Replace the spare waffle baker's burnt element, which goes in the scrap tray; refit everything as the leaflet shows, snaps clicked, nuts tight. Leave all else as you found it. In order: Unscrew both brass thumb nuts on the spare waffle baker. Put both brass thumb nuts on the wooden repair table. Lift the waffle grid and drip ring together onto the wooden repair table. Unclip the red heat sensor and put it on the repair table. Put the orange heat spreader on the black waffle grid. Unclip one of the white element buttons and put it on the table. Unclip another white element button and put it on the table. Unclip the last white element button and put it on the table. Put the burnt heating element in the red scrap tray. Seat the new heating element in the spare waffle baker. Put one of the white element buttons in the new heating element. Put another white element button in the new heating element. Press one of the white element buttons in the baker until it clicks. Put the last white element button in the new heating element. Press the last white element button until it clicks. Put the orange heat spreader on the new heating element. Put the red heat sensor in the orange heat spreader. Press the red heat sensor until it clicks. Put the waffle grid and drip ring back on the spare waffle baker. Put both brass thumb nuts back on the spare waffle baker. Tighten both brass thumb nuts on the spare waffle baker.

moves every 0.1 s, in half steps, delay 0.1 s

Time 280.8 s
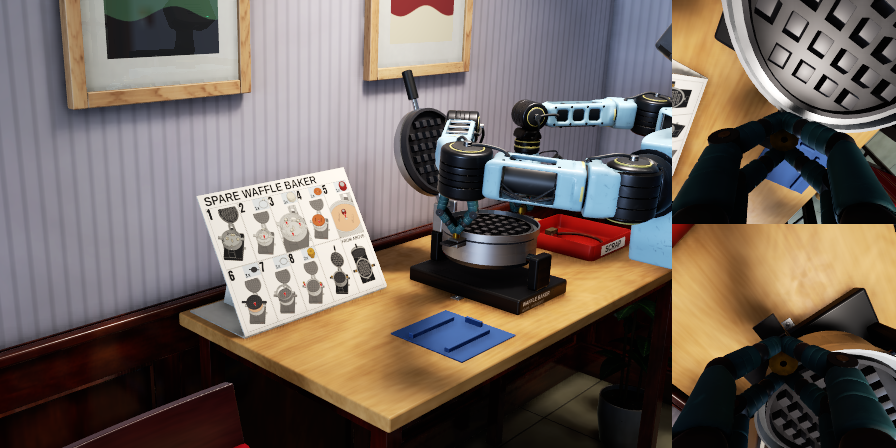C516 R612624714500600500498500400000t519492629i519503629m481506631r481495630e689568723 L567623669500600500590500455000t519502629i519495630m481495630r481506630e558576593

R501496501499656499500 L501496499500656500500
R503496500500656500500 L501496499500658500500
R503496500500650500500 L501498499500650500500
R503498500500612500500 L501496499500612500500
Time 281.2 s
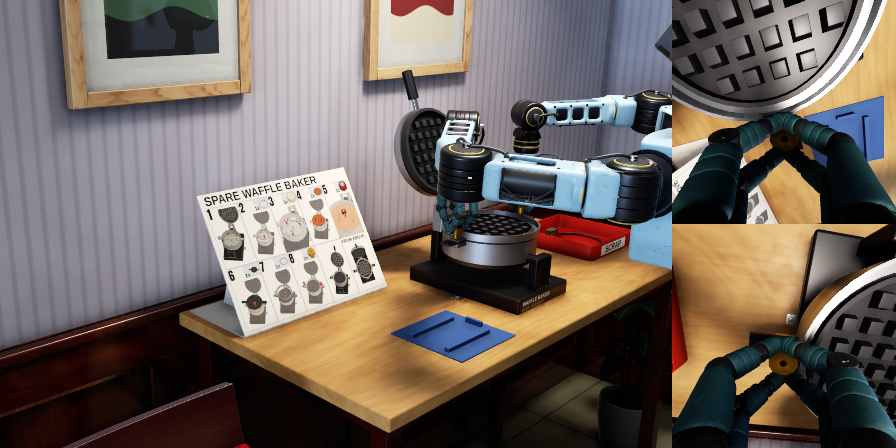C516 R612624714500600500426500433000t519492629i519503629m481506631r481495630e689567723 L567623669500600500528500404000t519502629i519495630m481495630r481506630e558577593

L501496499500566500500
R503496500500530500500
hold
hold
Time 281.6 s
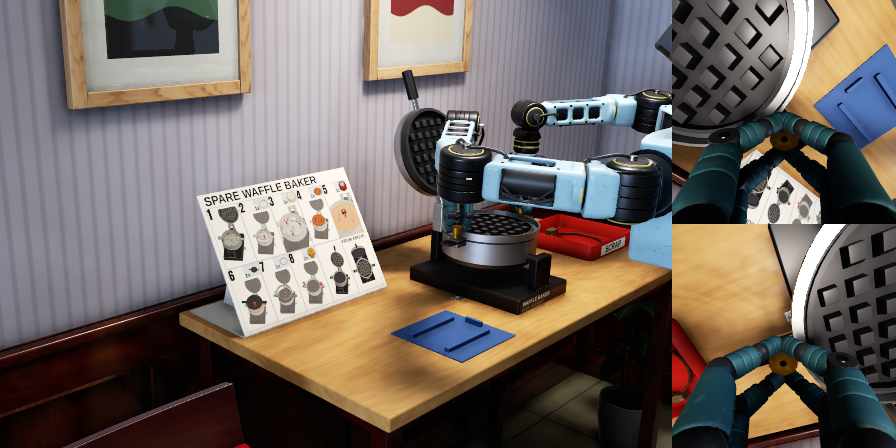C516 R612624714500600500410500457000t519492629i519503629m481506631r481495630e689567723 L567623669500600500500500400000t519502629i519495630m481495630r481506630e558577593

hold
hold
R503498500500498500500t500506498i500491495m500488493r500511494 Lm500516491r500483491
R503498500500496500500t500500501i500500499m500498498r500501499 L501496499500498500500t499498498i500508495m500510494r500489494
Rt500491502i500511502m500509500r500491501 L501498499500496500500t499507501i500497499m500497499r500501498
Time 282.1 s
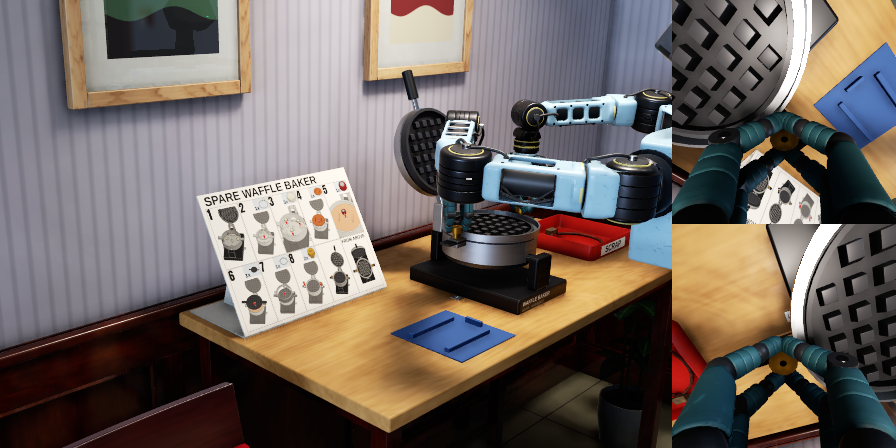C516 R612624714500600500410500457000t519492630i519504630m481506631r481494630e689567723 L567623669500600500499500400000t519502629i519495629m481495630r481506630e558577593

R503498500500496500500i500513502m500511500r500489501 Lt499514502i500488501m500489501r500510500
R501498499500494500500i500514502r500489501 L501496499500492500500t500515503i500486502m500488501r500510501
R501500499500484500500i500512501r500493500 L501498499500484500500t500513503i500486503m500489502r500511502
R500500497500446500500i500505500 L501500499500446500500t500505501i500494501m500494501r500506501e500492497
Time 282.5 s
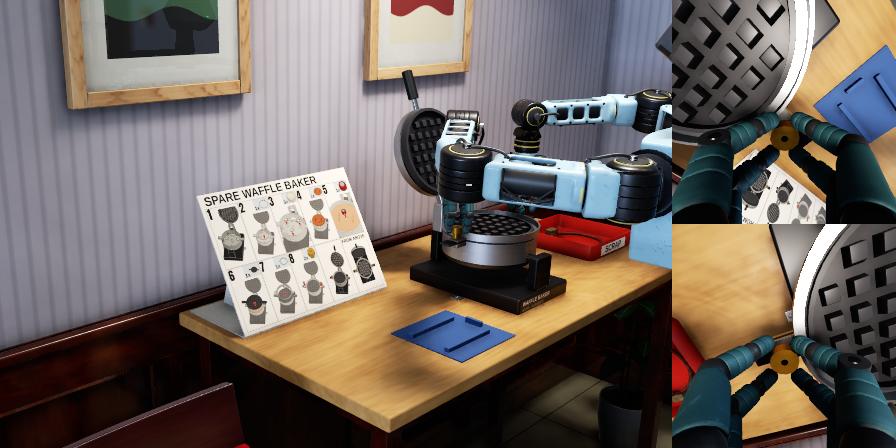C516 R612623714500600500411500454018t519483631i519518631m481516631r481484631e689567723 L567623669500600500503500400017t519517631i519484631m481485631r481515631e558577593

R501500499500404500500i500500499 L501500499500404500500t500501500i500499500m500498500r500502500
R501498499501370501500 L503498497500370500500t500498499i500501500
R503500497501352501500i500498500 L503500497500352500500r500499500
R501498499501346501500 L501498499500346500500t500499500
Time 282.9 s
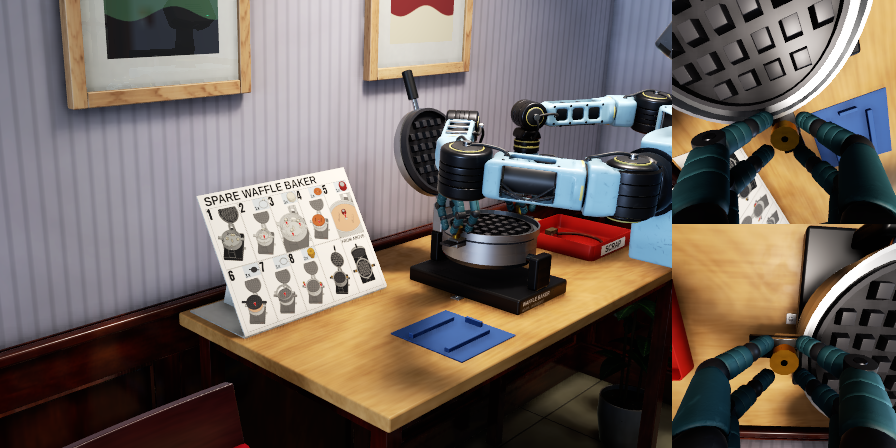C516 R612624714500600500450499414019t519483631i519518631m481517631r481483631e689568723 L567623669500600500556500417019t519517631i519482631m481483631r481517631e558576593

R501498499503344500500 L501498499500344500500
R501498499501344499500i500499500 L501498499500344500500
R501500499500344500500e496504499 L501500499500344500500
R501500499500344500500 L501500496500344500500e500496497
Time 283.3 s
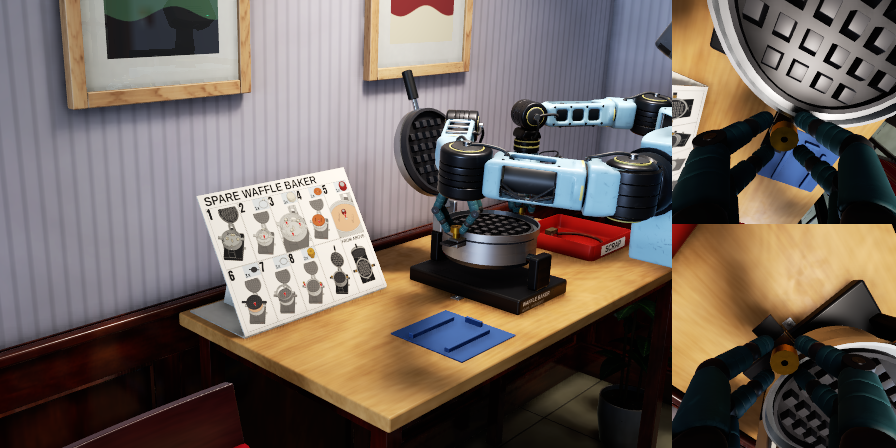C516 R612624714500600500529500404018t519483631i519517631m481517631r481483631e689569723 L567623669500600500599500485018t519517631i519483631m481483631r481517631e558576593

R501498499501344501500 L500498497500342500500
R503498497501344501500 L501498499500342500500
R503498497501342501500 L501498499500342500500
R501498499501342501500 L503500497500344500500
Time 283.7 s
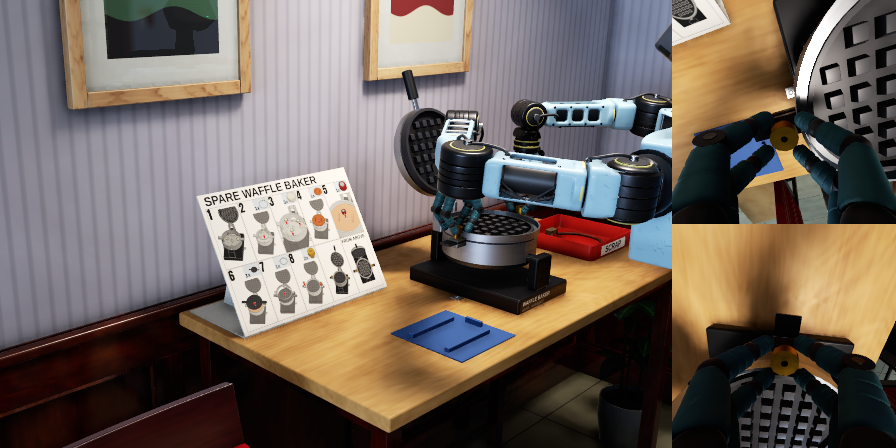C516 R613624714500600500590500457018t519483631i519517631m481517631r481483631e689570723 L567623669501600500577499563018t519517631i519483631m481483631r481517631e558575593

R501498499501342501500 L501498499499344501500
R501500499500344500500 L501498499499344501500
R501500499500344500500 L501498499500344500500
R501500499500344500500e496500499 L501500499500342500500
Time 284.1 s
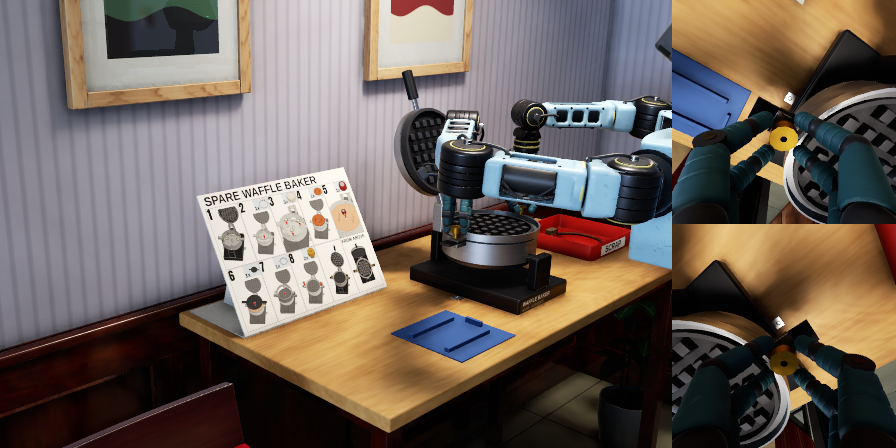C516 R612624714500600500593500538018t519483631i519517631m481517631r481483631e689571723 L567623669500600500506500600018t519517631i519483631m481483631r481517631e558575593

R501498499501344501500 L501500499500342500500e501490501
R501498499501344501500 L503500497500342500500
R501498499501344501500 L503498497500344500500
R501498499500344500500 L503498497500344500500
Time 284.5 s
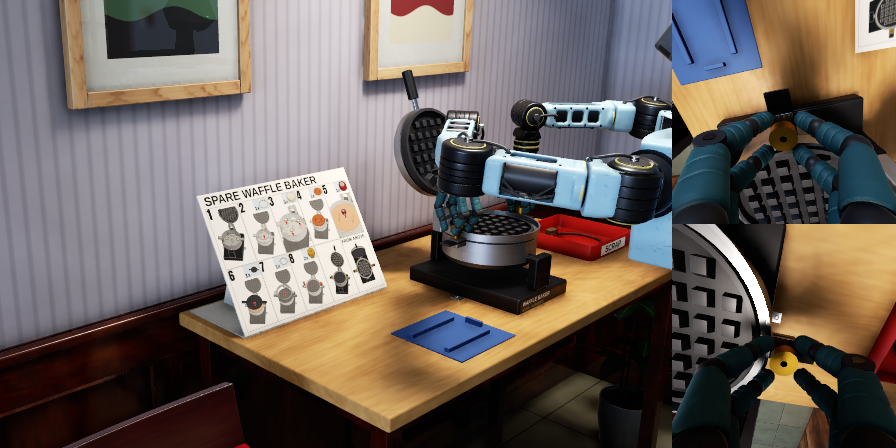C516 R612624714500600500535500594018t519483631i519517631m481517631r481483631e689571723 L567623669500600500430500571018t519517631i519483631m481483631r481517631e559574592

R501500499500342500500 L501498499500344500500
R501500499500342500500 L501498499500344500500
R501500499500342500500 L501498499500344500500
R503498497500344500500 L501498499500342500500
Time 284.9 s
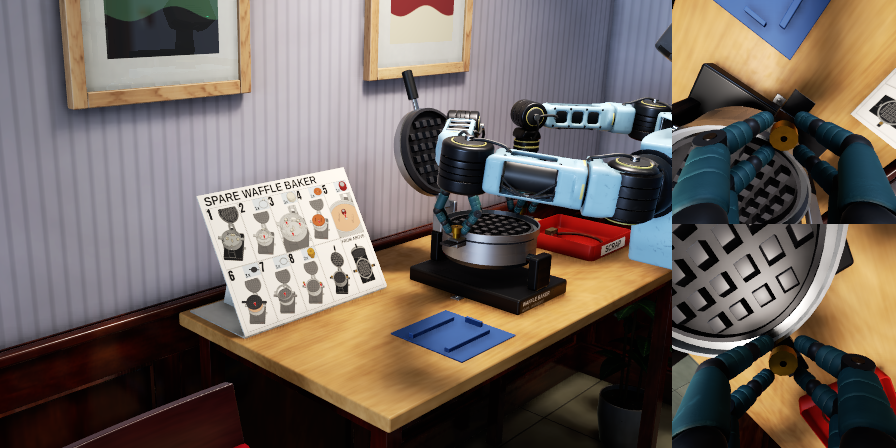C516 R612624714500600500454500589018t519483631i519517631m481517631r481483631e689573723 L567623669500600500400500497018t519517631i519483631m481483631r481517631e559573592

R503498497500344500500 L501498499500342500500
R501498499500344500500 L501500499501342499500
R501500499500352500500e496498499 L501500499501350499500
R501500499500390500500 L501500499501390499500
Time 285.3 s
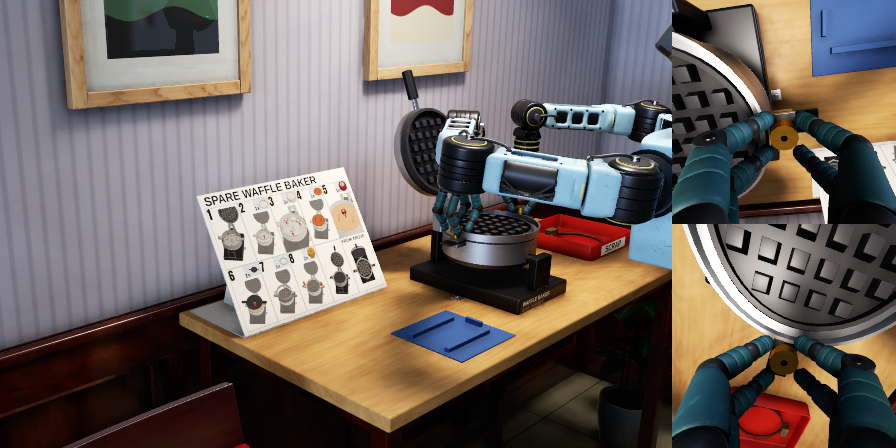C516 R612624714500600500404500527018t519483631i519517631m481517631r481483631e688574723 L567623669500600500435500424018t519517631i519483631m481483631r481517631e559573592

R501500499500434500500 L501498499500434500500
R501498499
hold
hold
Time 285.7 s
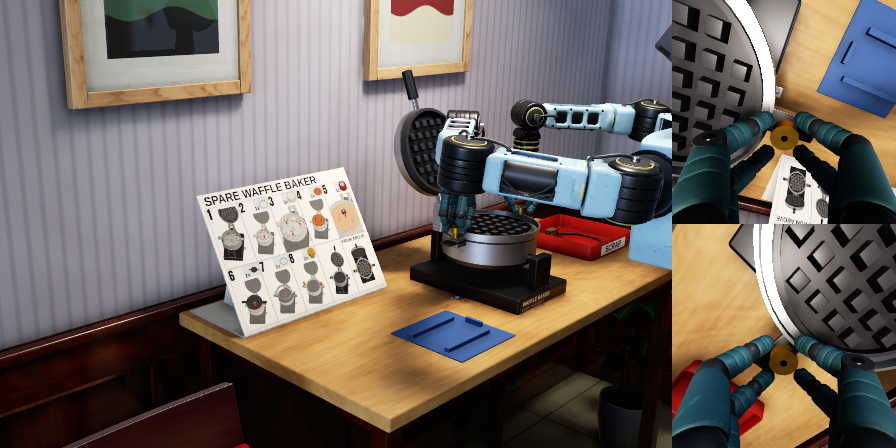C516 R612624714500600500400500499018t519483631i519517631m481517631r481483631e688573723 L567623669500600500459500409018t519517631i519483631m481483631r481517631e559573593

hold
Rt500506500i500495500m500494500r500505500 L501500499500502500500t500495500i500505500m500504500r500495500
R501498499501502501500
Rt500506500i500495500r500505500 L501500499500504500500t500495500i500505500r500495500
R503498497500504500500t500506500i500495500m500494500r500505500 Lt500495500i500505500m500504500r500495500
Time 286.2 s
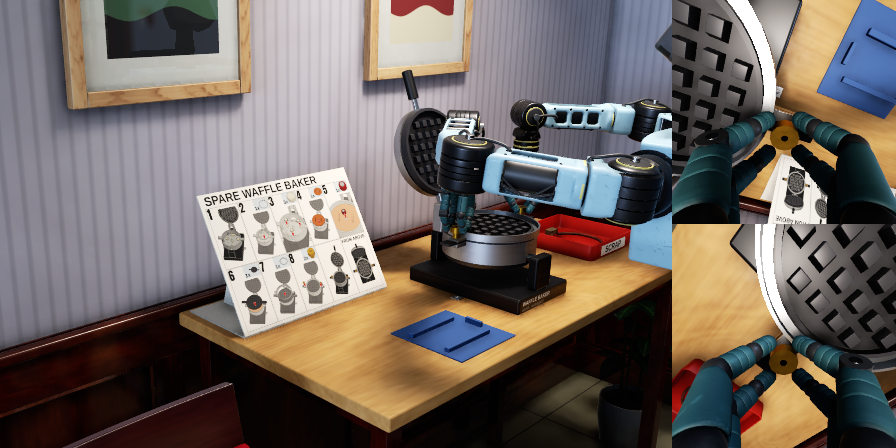C516 R612624714500600500400500499010t519488631i519514631m481513631r481486631e689573723 L567623669500600500459500409011t519513631i519486631m481486631r481513631e559573593

R503500497500506500500t500506500i500495500m500494500r500505500 L501498499500506500500t500495500i500505500m500504500r500495500
R501500499500516500500t500506500i500495500m500494500r500505500 L501498499500516500500t500495500i500505500m500504500r500495500e501492501
R501500499500554500500t500505499i500495500m500494499r500505500 L501498499500554500500t500499500i500505500m500504501r500494500
R501500499500596500500i500495500r500505500 L501498499500596500500i500500499m500504501r500494500
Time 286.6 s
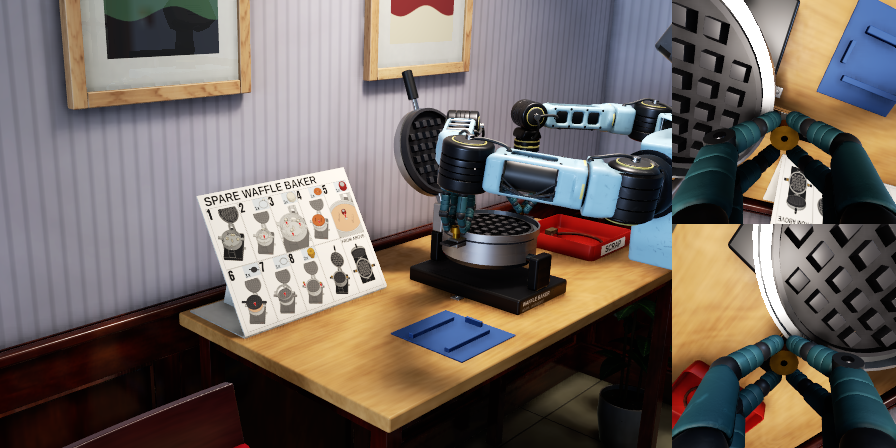C516 R612624714500600500400500504000t519493632i519509631m481508632r481491631e689573723 L567623669500600500454500411002t519509632i519490632m481490631r481509631e559572593

R501498499500630500500t500505498i500495498m500494498r500505498 L501498499500630500500m500504500
R501498499500648500500t500510495i500488494m500487494r500511494 L501500499500648500500t500498499i500503499m500502499r500497499
R501498499500654500500t500514493i500482490m500480489r500518490 L501500499500654500500t500493497i500511496m500508496r500490495
R501498499500656500500t499515493i500481490m500479489r500518490 L501500499500656500500t500489495i500518492m500515492r500483490
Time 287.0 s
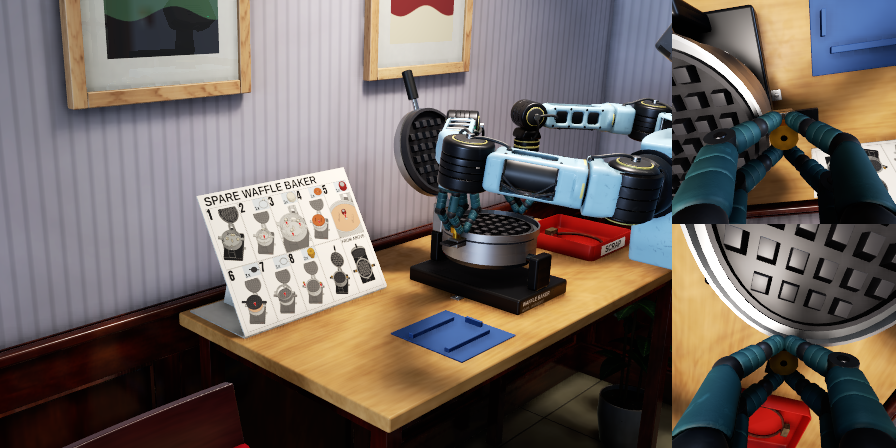C516 R612624714500600500423500564000t519495631i519506631m481505631r481495630e688573723 L567623669500600500410500457001t519508631i519491631m481492631r481507632e559573593

R501498499500658500500t499514493m500483490 L501498499500658500500t500487494i500520490m500518490r500480488
R501498499500658500500 L501498499500658500500
R501498499500658500500t499510494i500485491m500485491r500514492e499490499 L501498499500658500500
R501498499500656500500t499511494i500484491m500484491 L501498499501656501500i500517491
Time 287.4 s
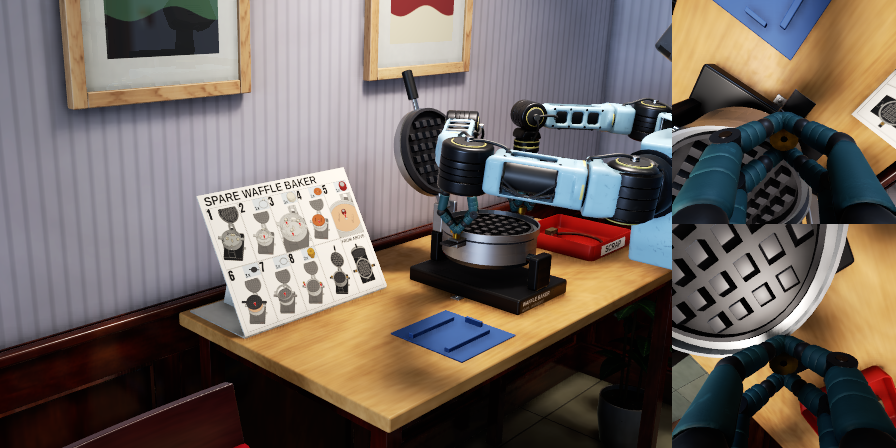C516 R613624714500600500495500600000t520497630i519504630m481503630r481497629e689573723 L567623669500600500407500538000t519502629i519495630m481494630r481505631e559574593

R501498499500656500500i500483490m500483490r500515492 L501498499501656501500m500517491
R501496499500656500500 L501498499501656501500
R501496499500658500500 L501498499500658500500i500518490
R501498499500658500500 L501498499500658500500
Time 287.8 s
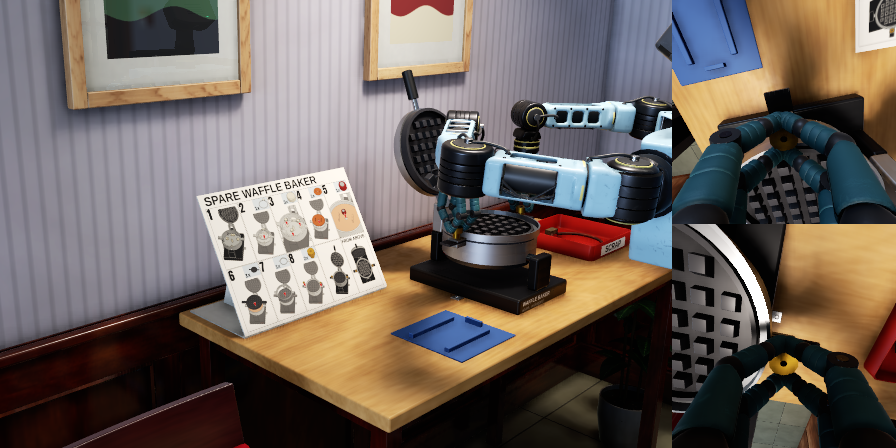C516 R613624714500600499570500572000t520497630i519504630m481503630r481497629e689571723 L567623669500600500465500594000t519502629i519495631m481494630r481505631e559575593

R501498499500658500500 L501498499500658500500e501498504
R501496499500658500500 L501498499500658500500
R501496499500656500500e494488497 L501498499500658500500
R501496499500656500500 L501498499501658499500
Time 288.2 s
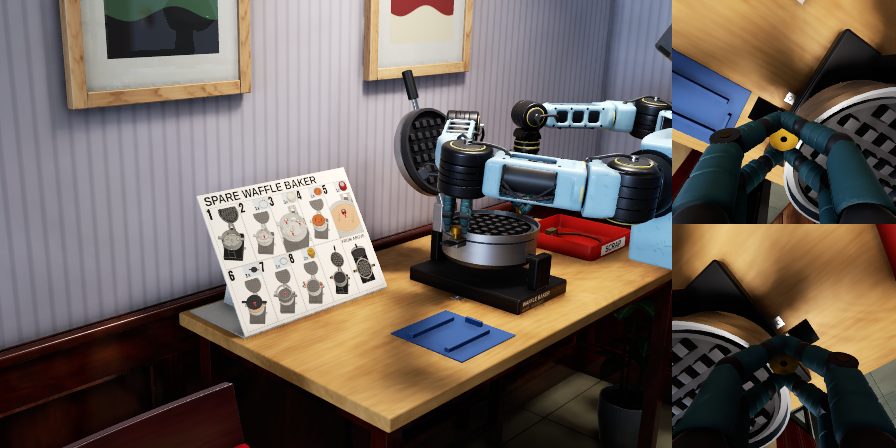C516 R613624714500600500600500496000t520497630i519504630m481503630r481497629e689571723 L567623669500600500546500589000t519502629i519495631m481494630r481505631e559575593

R501496499500656500500 L501498499501656499500
R501498499500658500500 L501498499501656499500
R501496499499658499500 L501498499500656500500
R501496499499658499500 L501498499501658501500
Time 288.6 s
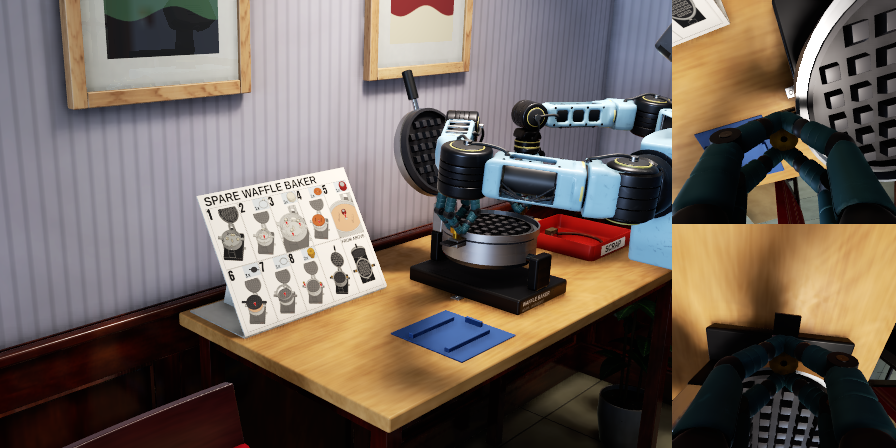C516 R612624714499600500565500424000t520497630i519504630m481503630r481497629e689569723 L567623669500600500597500526000t519502629i519495631m481494630r481505631e558575593

R501496499499658499500 L501496499501658501500
R501496499500656500500e497486497 L501496499500658500500
R501496499500656500500 L501496499500658500500
R501496499500656500500 L501498499500658500500
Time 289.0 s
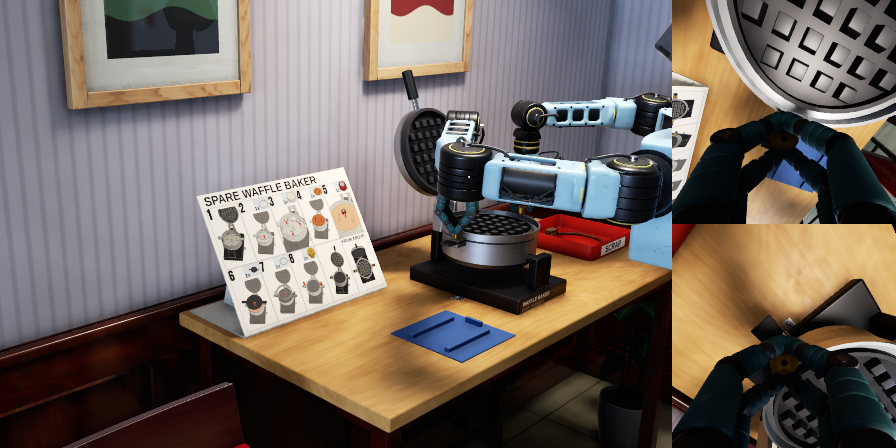C516 R612624714500600500488500401000t520497630i519504630m481503630r481497629e689568723 L567623669500600500584500446000t519502629i519496630m481494630r481505631e558576593

R501496499500658500500 L501498499500656500500
R501496499499650499500 L501498499500650500500
R501496499500612500500 L501496499500610500500
R501496499500566500500 L501496499500566500500
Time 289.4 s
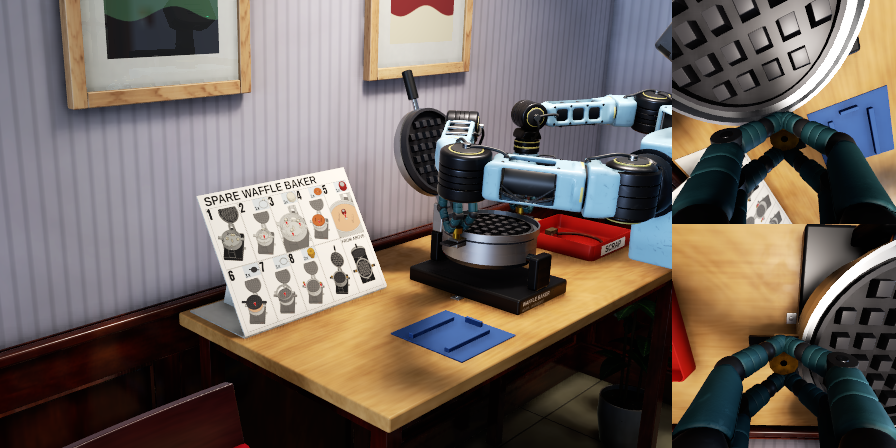C516 R612624714500600500419500441000t520497630i519504630m481503630r481497629e689567723 L567623669500600500519500402000t520502629i519496630m481494630r481505631e558577593

hold
Lt499493497i500515492m500515492r500482491
Rt499510495i500486493m500486492r500512493 Lt499496498i500512494m500511494r500486493
Rt499508496i500488494m500488494r500510495 Lt499494498i500513493m500513494r500484492
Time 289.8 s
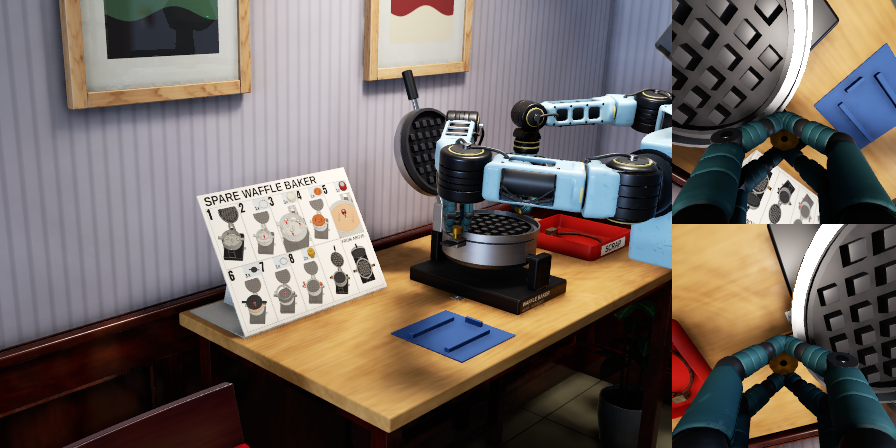C516 R612624714500600500409500458000t520497630i519504630m481503630r481497630e689566723 L567623669500600500499500400000t519502629i519496630m481494630r481505631e558577593

Rt499507496i500489494m500489494r500509495 Lt499496498i500511494m500511495r500486493
Rt499500498i500496497m500496497r500502498 Lt499502500i500504497m500504497r500493496
R501496499500502500500t499488501i500510500m500511500r500489501 L501498499500502500500t499513501i500490500m500491500r500508499
Rt499479501i500519501m500521501r500480502 Lt499521502i500480501m500483501r500518500
R503496497500496500500t499479501i500521501m500523501r500478502 L501498496500496500500t500521502i500478501m500483501r500519500
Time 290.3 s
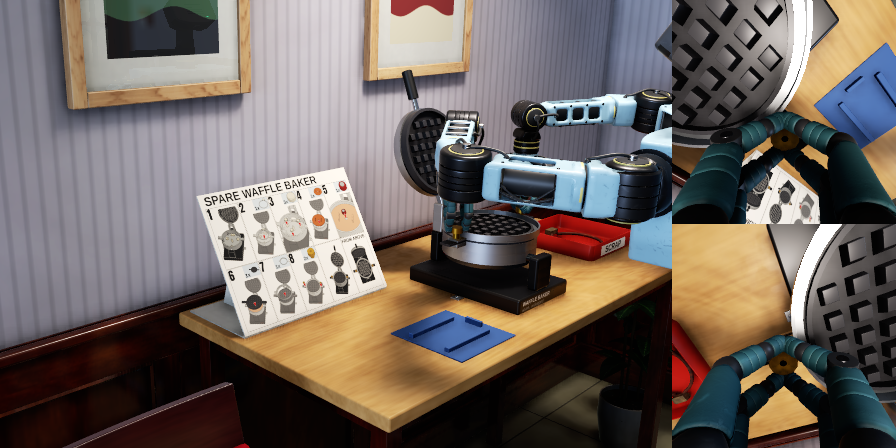C516 R612624714500600500409500458000t519492630i519507630m481506630r481493629e689566723 L567623669500600500499500400000t519508630i519493630m481491630r481508631e558577593

R503500497500478500500t499485500i500518501m500517501 L501498496500480500500t500514501m500487501r500516500
R501500499500454500500t500495500i500508500m500507500r500493500 L501500499500456500500t500505500i500493500r500507500
R501500499500420500500i500502500 L501500499500420500500r500502500e501492504
R503500500500388500500t500501500 L501498499500386500500t500499500
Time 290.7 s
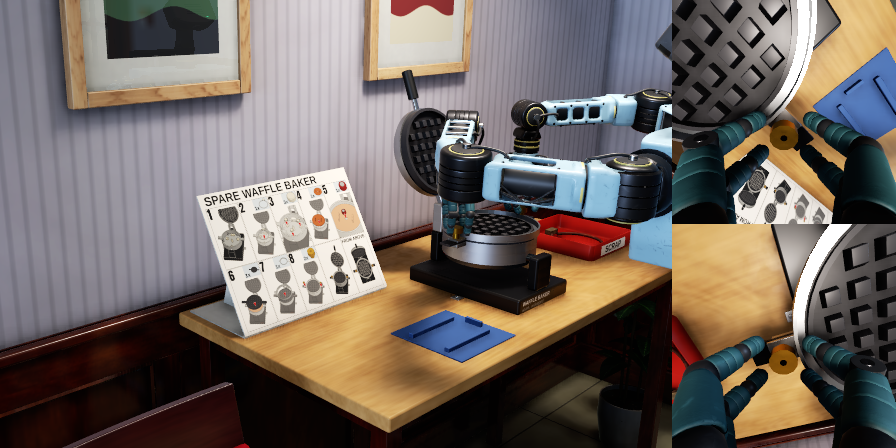C516 R612624714500600500413500450035t518474631i519526631m481525631r481475631e689567723 L567623669500600500507500400034t519526631i519475631m481477631r481525631e558577593

R503500500500364500500e497504500 L501498499500364500500
R501498499500354500500 L501498499500352500500
R501498499500350500500 L501498499500350500500
R500498497501348501500 L501498499500348500500
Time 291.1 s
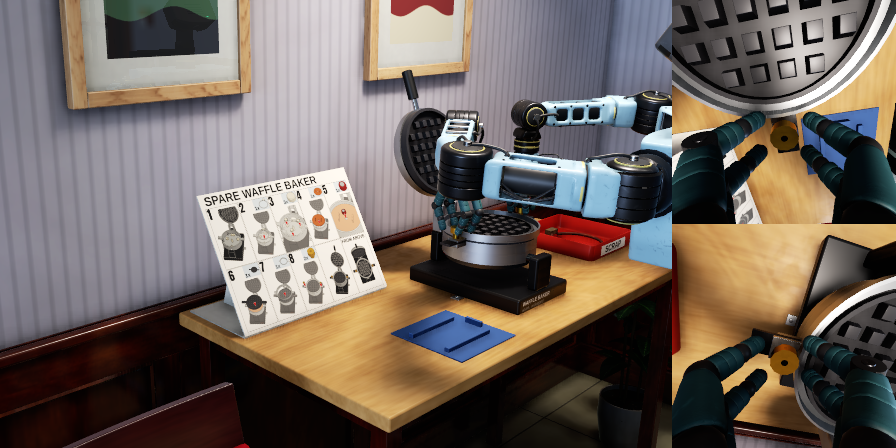C516 R612624714500600500469500405034t518475631i519525631m481525631r481475631e689568723 L567623669500600500572500431033t519525631i519475631m481476631r481525631e558575593

R501500499501348501500 L501498499500348500500
R501498499501348501500 L501498499500348500500
R503498497500348500500 L503500497500348500500
R503498497500346500500 L503500497500348500500
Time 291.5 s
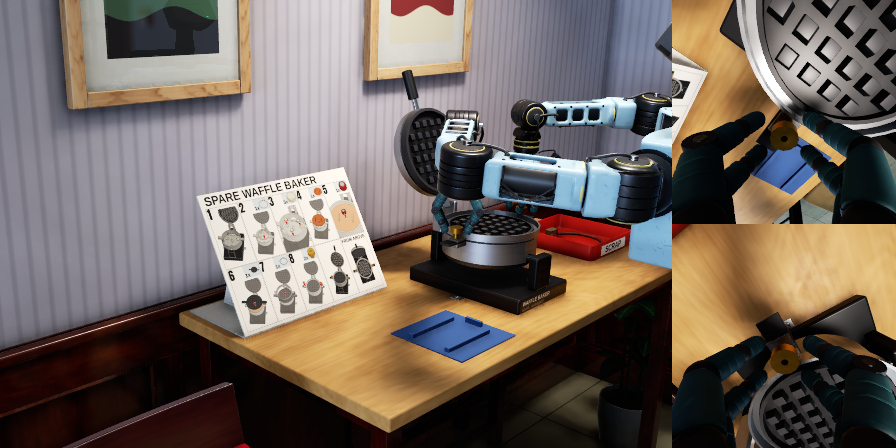C516 R612624714500600500547500412034t518475631i519525631m481525631r481475631e689569723 L567623669501600500600499504033t519525631i519475631m481476631r481525631e558575593

R501500499501346501500 L503500497500348500500
R501500499501346501500e497504500 L501498499499348501500
R501500499501348501500 L501498499499346501500
R501498499501348501500 L501498499500346500500
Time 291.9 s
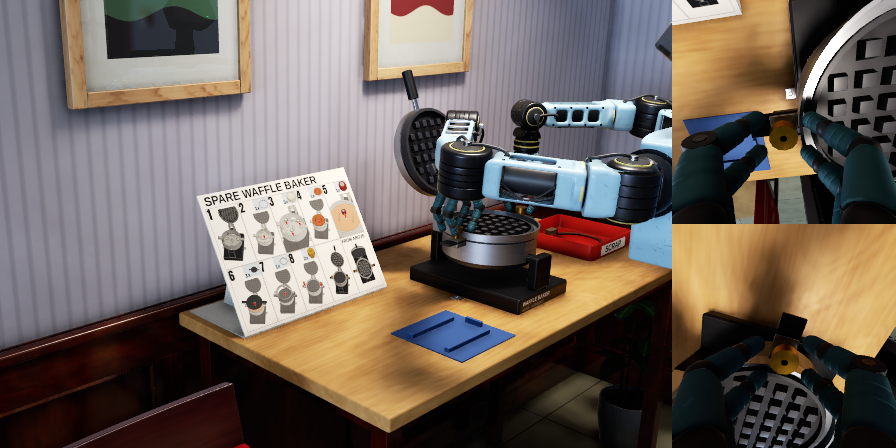C516 R612624714500600500596500473034t518475631i519525631m481525631r481475631e689570723 L567623669500600500566500575033t519525631i519475631m481476631r481525631e558575593

R500498500501348501500 L497500497500346500500e500492497
R497498503501348501500 L496500496500348500500
R494498503500348500500 L494500494500348500500
R493500501500348500500 L494500491500348500500
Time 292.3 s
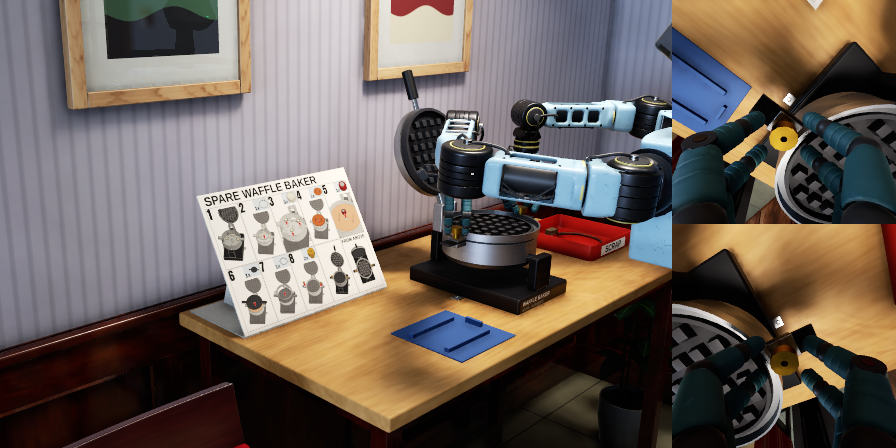C516 R612623714500600500586500551034t518475631i519525631m481525631r481475631e688571723 L566623668500600500491500600033t519525631i519475631m481476631r481525631e558574592

R490500499500348500500 L497498489500348500500
R490500496501348501500 L500498486500348500500
R490500490501346501500 L504498484500348500500
R493500484501346501500 L510500485499348499500
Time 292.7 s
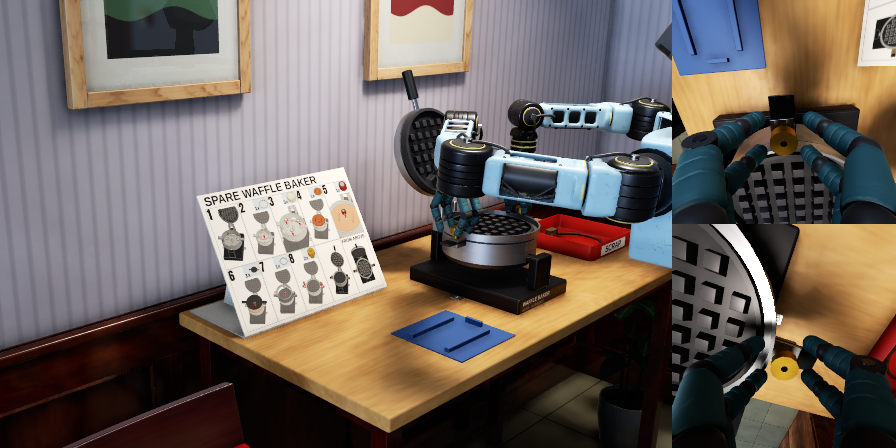C516 R610624714500600500523500597034t518475631i519525631m481525631r481475631e686573723 L566623667500600500422500563033t519525631i519475631m481476631r481525631e558574590

R496500482500346500500e490500496 L514500486499348499500e499494493
R499500482500352500500 L517500489499352499500e500490494
R502500482500372500500 L517500489500372500500e500492497
R503500483500400500500 L516498490500398500500
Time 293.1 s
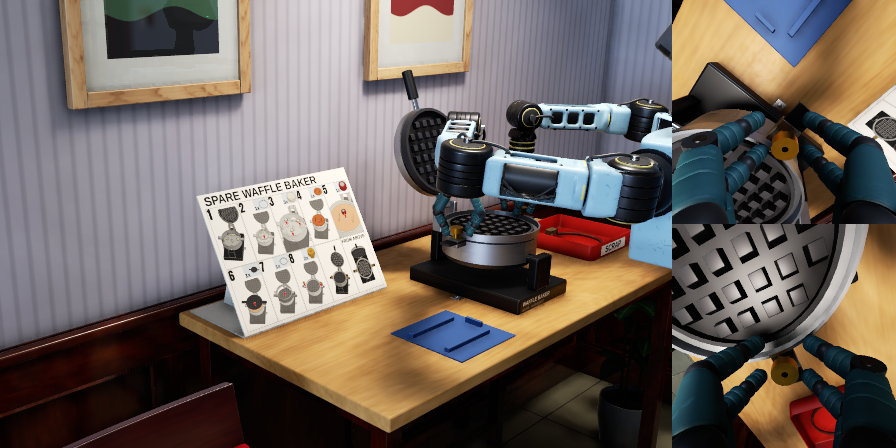C516 R609624712500600500446500584034t518475631i519525631m481525631r481475631e685573722 L568623665500600500401500488033t519525631i519475631m481476631r481525631e558573589

R502498487500436500500 L513500493500436500500
hold
R501498496
hold
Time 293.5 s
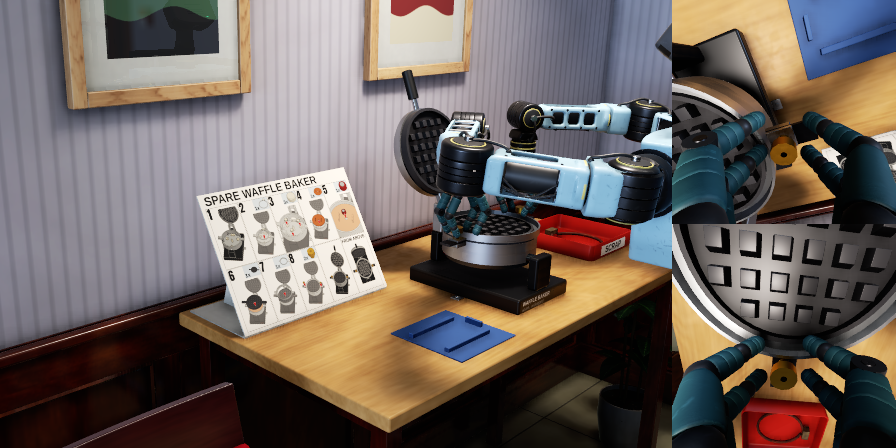C516 R609624710500600500420500560034t518475631i519525631m481525631r481475631e685573722 L569623664500600500411500454033t519525631i519475631m481476631r481525631e558573589

hold
L501498499
Rt500505500i500496500m500496500r500505500 Lt500495500i500505500m500505500r500495500
L501498499500498500500
Ri500496500m500496500r500505500 Lt500495500m500505500r500495500
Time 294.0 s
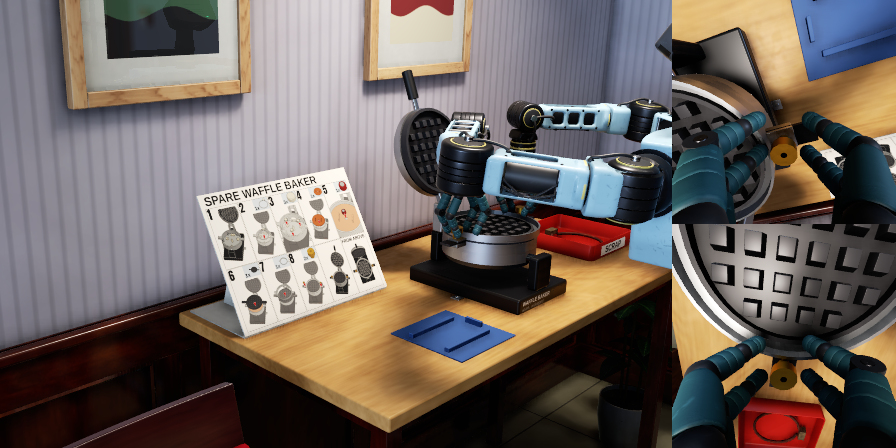C516 R610624710500600500419500559028t518478631i519523631m481523631r481478631e685573722 L569623664500600500412500453027t519521631i519478631m481478631r481522631e558573589

Rt500505500i500496500m500496500r500505500 L501498499500500500500t500495500i500505500m500505500r500495500
Ri500496500m500496500r500505500 Lt500495500i500504500m500505500r500495500
Rt500505500i500496500m500496500r500500499 Lt500495500i500504500m500501500r500499500
R501500499t500505500i500496500m500501500r500499499 L501498499t500495500i500504500r500500499
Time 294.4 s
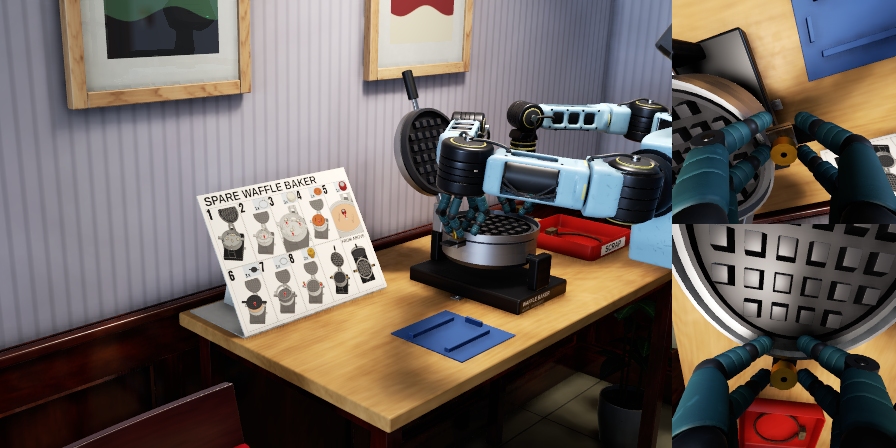C516 R610624710500600500420500559019t518483631i519519631m481520631r481480632e685573722 L569623664500600500412500453017t519516631i519483631m481480632r481520632e558573589

Ri500496500m500501500 Lt500495500i500504500m500500499r500500499
Rt500505500i500496500 Lt500495500i500504500
Rt500505500i500496500 Lt500495500i500504500
R501498499500504500500i500496500r500499500 L501498499500502500500t500495500i500504500
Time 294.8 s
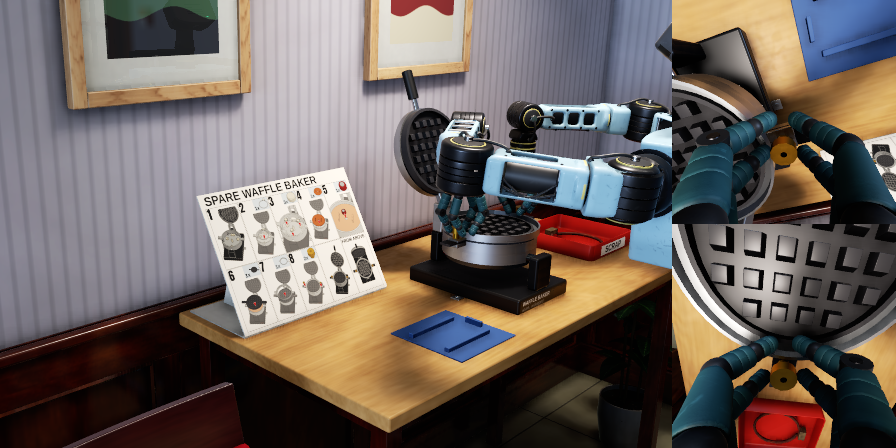C516 R610624710500600500420500559009t518489631i519514631m481521631r481479631e685573722 L569623664500600500412500453007t519510631i519487631m481480631r481520631e558573589

R500498500500518500500t500505500i500496500 L499498499500518500500t500495500i500504500
R497498503500540500500t500505500i500501500 L496498496500540500500t500496500i500504500
R494500508500574500500t500505500 L490498496500576500500t500497500i500504500
R493500513500604500500t500504498i500492497m500491497r500509498 L484500496500606500500i500504500r500500501
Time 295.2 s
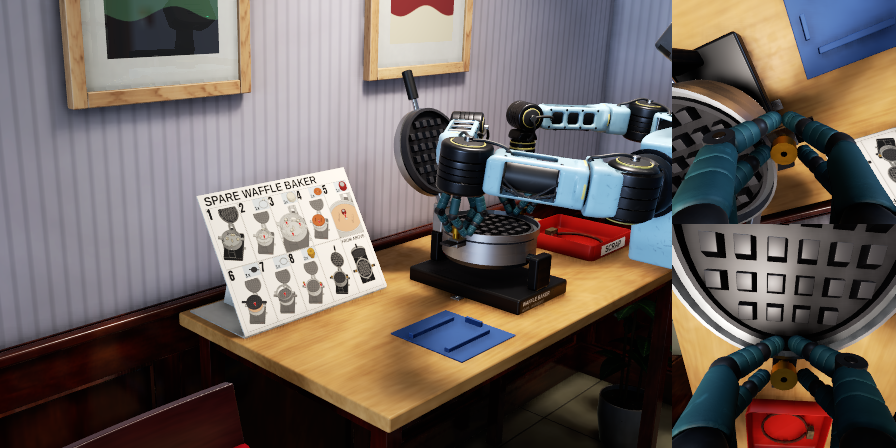C516 R609624710500600500431500572002t518495631i519513631m481521631r481478631e685573722 L568623664500600500405500469000t519505631i519491631m481480631r481521631e558573589

R494500517500624500500t500501500i500496500m500495500r500504500 L482500498500626500500t500497499i500503499m500504499r500496499
R496500518500634500500m500500501r500501500 L479500501501636501500t500491495i500513493m500514495r500486495
R498498521501638501500i500498501m500501500r500498500 L480498506501640501500t500489494i500515492m500517494r500483494
R503500520501640501500i500496500 L480498508501642501500t500497498i500504497m500506498r500495498
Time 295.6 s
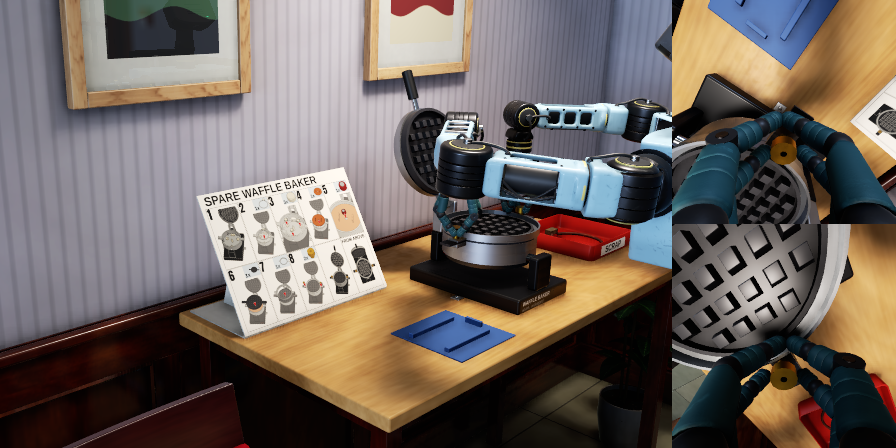C516 R608624713500600500491500600000t518495631i519509631m481521632r481479631e684573722 L565623664500600500407500536000t519503631i519492630m481481631r481518630e557574588

R507500521501640501500i500496500r500499500 L484498513500642500500t500498499i500503499m500504499r500497499
R510498518500640500500t500502499i500498499m500496499r500502500e507492501 L487498515500642500500t500499499i500502499
R513498518500640500500t500504498i500495497m500494498r500505499e510488501 L490498518501642501500
R517500517500640500500t500515493i500486493m500482494r500516495 L494498520501642501500m500505499e506496517
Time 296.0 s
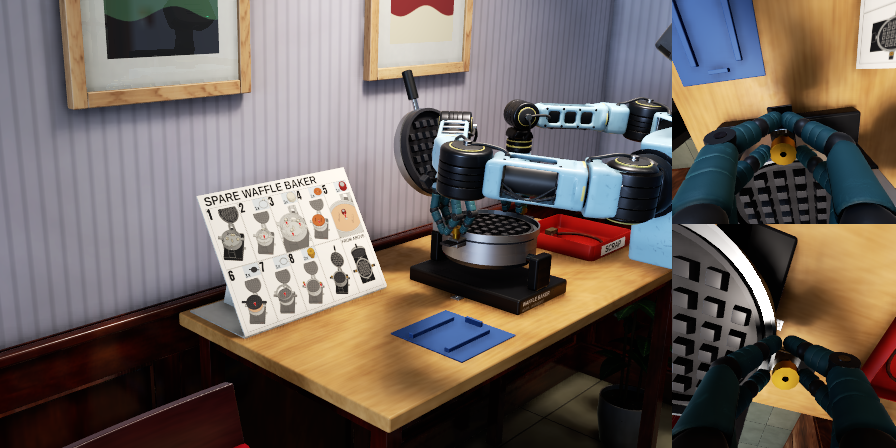C516 R608624716500600500560500580003t517487634i519506630m481523632r481479631e685572722 L563623666500600500456500590000t519504630i519491631m481480631r481519631e558575591

R521502519500642500500t501526487i500477486m500469487r500526489 L500498523501642501500
R525502520501644499500t503534483i500476484m500463483r500527487 L504500524500642500500
R528504523500646497500t504538481i500484488m500463482r500520489 L508500526500642500500
R532504527501648496500t505540481i500494496r500512493 L514500526500642500500
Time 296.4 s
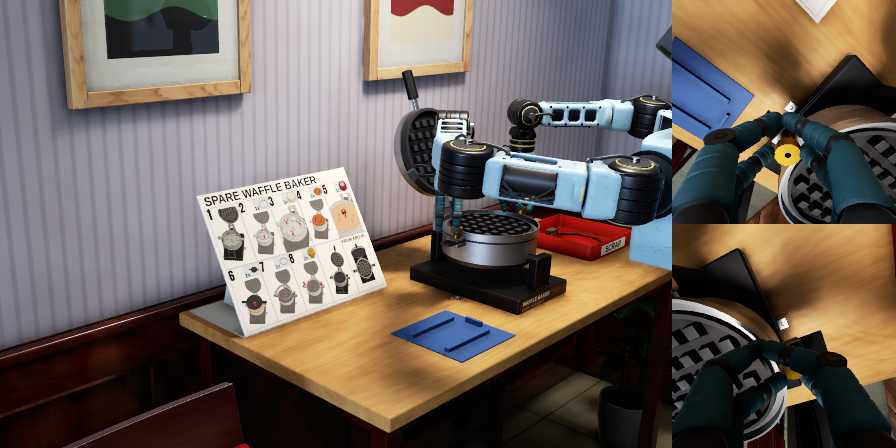C516 R610623713498600498597502522000t513476636i519484617m481517631r481502622e688571723 L562623669501600500529499596000t519504630i519491631m481484630r481524632e559575594

R536504531503648494500i500500501m500471484r500504498 L520500526500642503500
R510502510499500501500t509542481i500499501m500477487r500505498 L510498507499482501500 B500500500
Rm500479488r500505498 L508498500
Rt510530485i500495496r500506497
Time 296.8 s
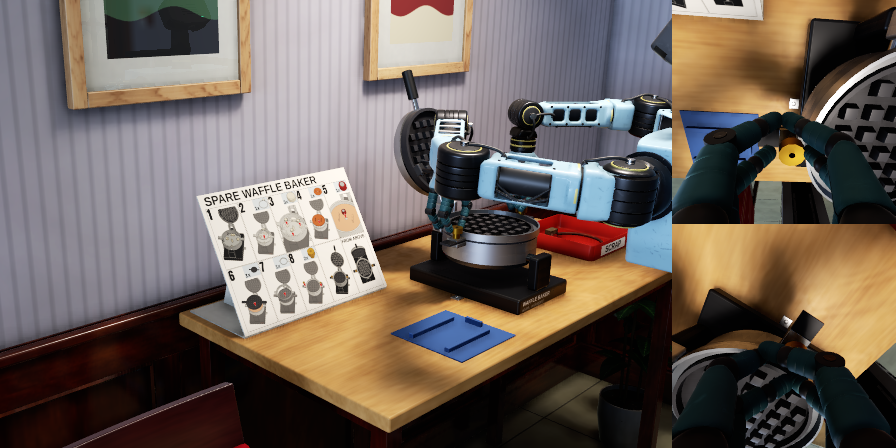C516 R611623714497600496600503494000t509490632i519489620m481508628r481500622e690571723 L563623671500600500552500585000t519504630i519491631m481483630r481522631e559575596

Rt510528486m500481488
Rt509528486i500492494r500506496
R501502507t509527487i500492494m500482488
R503502506i500491493
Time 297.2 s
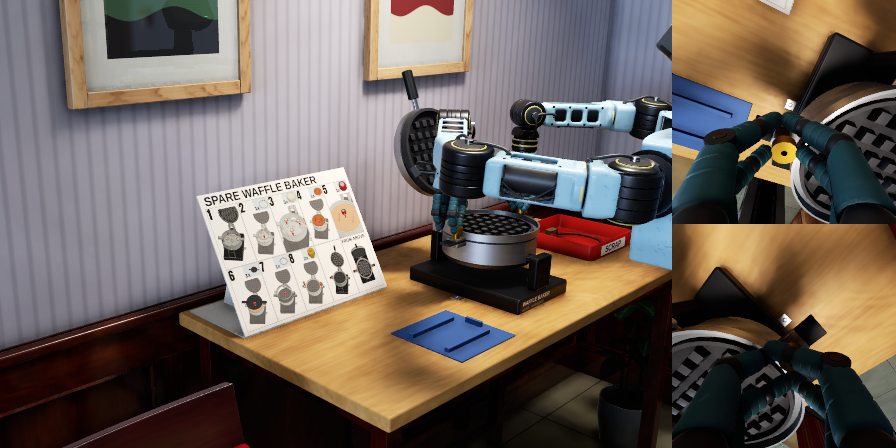C516 R610623713497600496600503504000t509491632i519491620m481508628r481500621e688572723 L563623670501600500539500592000t519504630i519491631m481481631r481520631e559575595

R503500503t509525487i500491493r500505497
R503500500t508524487i500491492m500483488r500504497
R501500499t508523488i500491492m500483489
R503500497t509524487i500490493m500483489r500505497
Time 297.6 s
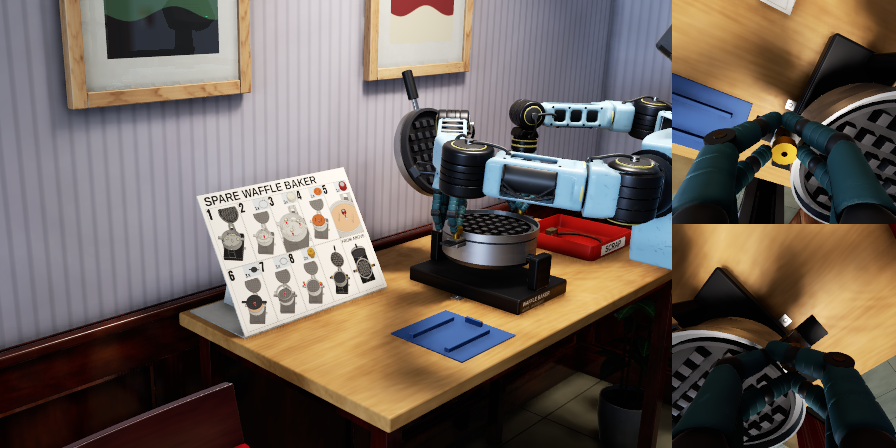C516 R610623713497600497600503504000t509493632i519493620m481507627r481499620e688571723 L562623670501600500539500592000t519504630i519491631m481481631r481520631e559575594

Ri500489494m500483489r500506498
Rt509524487m500482489r500507498
hold
Rt510525486i500488494m500481489r500508498
Ri500487494
Rr500509498
Ri500487494m500480488
Lt500497499i500504498
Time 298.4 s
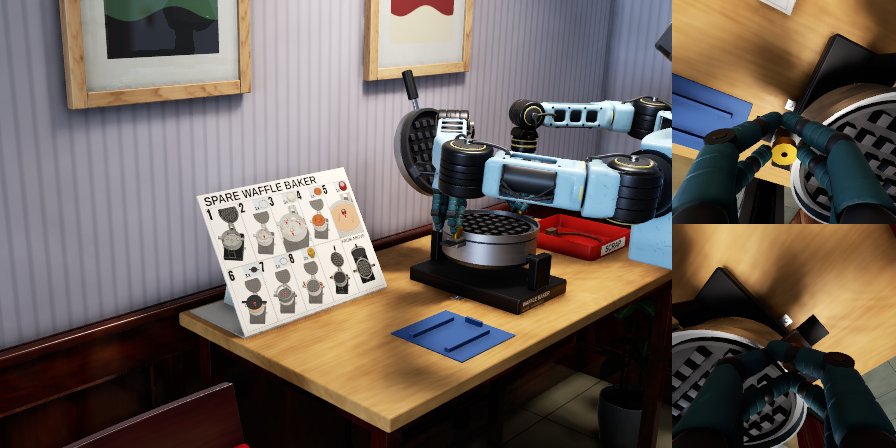C516 R610623713497600497600503504000t509493632i519493621m481507628r481499621e688571723 L562623670501600500539500592000t519504630i519491631m481481631r481520631e559575594

Rt510526485i500487493m500479487r500509497
Rt510527485i500486494m500478487r500510497
Lt500498499i500503499
Ri500486493m500478486r500510496
